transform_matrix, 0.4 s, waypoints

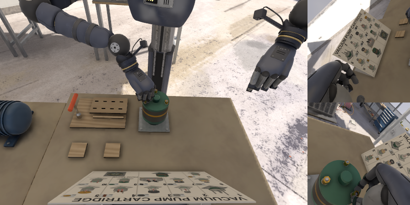R 428 37 1000, 1 3 -100, 45 89 3, 0, tips 15 36 124, 16 58 126, 7 44 65, -10 41 58, -21 40 53. L 418 370 1150, 1 -1 -100, -91 42 -1, 15, tips 17 -26 106, 17 -68 108, 7 -44 74, -10 -40 66, -21 -39 59. Base. Camera 865 143 1490, -65 -11 -75, -23 97 6
right matrix: -0.895 0.446 0.005 0.428 0.446 0.895 0.028 0.037 0.008 0.028 -1.000 1.000; gripper: 0.000; thumb: 0.015 0.036 0.124; index: 0.016 0.058 0.126; middle: 0.007 0.044 0.065; ring: -0.010 0.041 0.058; little: -0.021 0.040 0.053
left matrix: -0.422 -0.907 0.007 0.418 -0.907 0.422 -0.005 0.370 0.002 -0.009 -1.000 1.150; gripper: 0.015; thumb: 0.017 -0.026 0.106; index: 0.017 -0.068 0.108; middle: 0.007 -0.044 0.074; ring: -0.010 -0.040 0.066; little: -0.021 -0.039 0.059
base: 0.000 0.000 0.000

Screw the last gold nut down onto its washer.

right matrix: -0.276 0.961 0.029 0.429 0.961 0.276 0.010 0.038 0.001 0.030 -1.000 1.000; thumb: 0.017 0.051 0.119; index: 0.019 0.040 0.119; middle: 0.007 0.045 0.063; ring: -0.011 0.042 0.056; little: -0.021 0.041 0.051
left matrix: -0.422 -0.907 0.008 0.418 -0.907 0.422 -0.005 0.370 0.001 -0.009 -1.000 1.150; thumb: 0.017 -0.026 0.107
